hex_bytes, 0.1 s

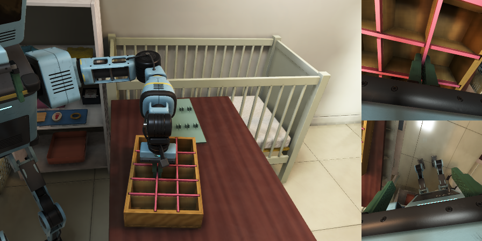R -393 367 534, 0 100 0, -75 0 -66, 110. L -27 712 681, 0 100 2, -100 0 -3, 4. Base. Camera 772, 4 58 81, 100 -7 0

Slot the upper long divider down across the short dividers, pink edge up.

8008008008008008000007FD7FD7FE800800800FFD800800800
